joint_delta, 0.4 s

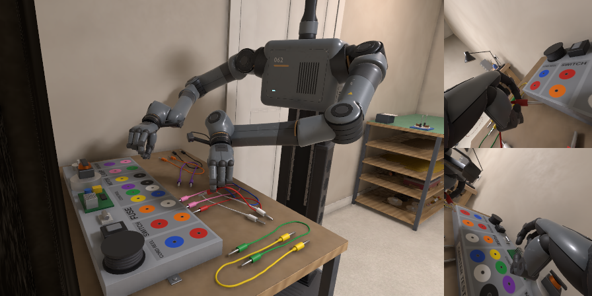R joints 4 68 -29 110 37 -9 25, 595 -277 137, 44 24 -86, 77 39 51, 9, tips 17 28 108, 26 64 109, 6 44 75, -13 40 67. L joints 55 14 -80 84 9 -110 120, 570 -6 97, 24 21 -95, -70 -64 -32, 0, tips 15 -33 108, 25 -56 109, 6 -45 63, -14 -43 56. Torso joints 751. Base. Camera 1086 384 408, -78 -56 -28, -60 80 4

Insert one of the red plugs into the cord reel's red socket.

R500501500501500499500500t500500499i500500500m500500500r500500500 L550551434542483553392499t503491497i499507496m500500499r500500500 B500500500
